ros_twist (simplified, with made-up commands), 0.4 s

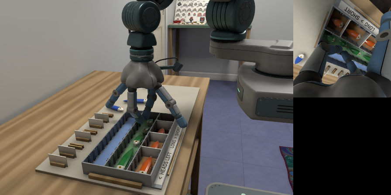R 425 234 59, 1 3 -100, 26 96 4, 3, tips 0 -12 156, 118 0 143, 0 10 156, -118 0 143. Base. Camera 235 796 370, 28 -88 -39, -96 -29 -4

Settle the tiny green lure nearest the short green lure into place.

twist: {linear: {x: -0.026, y: 0.006, z: -0.048}, angular: {x: 0.05, y: 0.00, z: 0.14}}
gripper: {position: 0.003}
thumb: {thumb_x: 0.000, thumb_y: 0.000, thumb_z: 0.000}
index: {index_x: 0.000, index_y: 0.000, index_z: 0.001}
middle: {middle_x: 0.000, middle_y: 0.000, middle_z: 0.000}
ring: {ring_x: 0.006, ring_y: 0.000, ring_z: 0.004}
cmd_vel: {linear: {x: 0.000, y: 0.000}, angular: {z: 0.000}}
